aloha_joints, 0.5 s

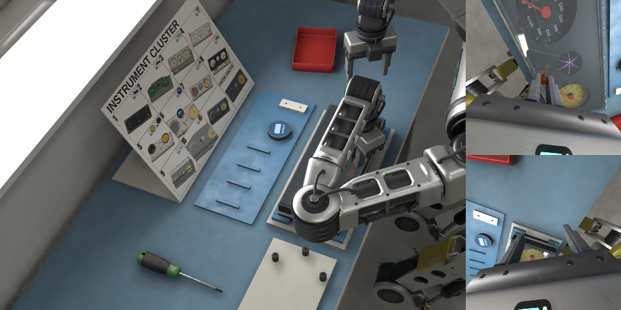R joints 92 46 -85 132 -85 94 -34, 311 -138 111, 0 0 -100, -87 -50 0, 76. L joints 83 38 -84 136 -92 95 -33, 278 103 79, 0 0 -100, 76 -65 0, 12. Torso joints 366. Base. Camera 135 1038 1245, 27 -57 -77, -94 -34 -8
[1.456, 0.665, -1.462, 2.373, -1.607, 1.661, -0.579, 0.11, 1.603, 0.802, -1.476, 2.301, -1.476, 1.648, -0.590, 0.69, 0.366, 0.000, 0.000, 0.000]

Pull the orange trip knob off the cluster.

[1.486, 0.662, -1.427, 2.371, -1.551, 1.682, -0.575, 0.07, 1.603, 0.802, -1.476, 2.301, -1.476, 1.648, -0.590, 0.69, 0.366, 0.000, 0.000, 0.000]
